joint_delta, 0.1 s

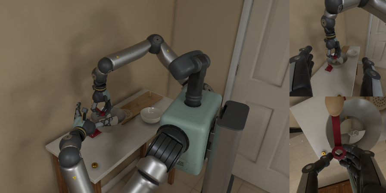R joints 130 9 -120 90 -71 36 -77, 547 -50 247, 3 -5 -100, -45 -89 3, 28, tips 0 -20 144, 23 21 146, 0 26 147, -23 10 143. L joints 19 44 18 132 -66 25 156, 450 141 378, 28 -96 -7, -94 -26 -21, 126, tips 0 76 145, 23 -74 147, 0 -74 147, -23 -74 147. Torso joints 721. Base. Camera -158 891 1010, 38 -78 -49, -89 -45 4

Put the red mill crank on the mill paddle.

R523549461539511493518486t500519492i500487496m500481495r500500500 L497499500500500500497500 T501 B500500500
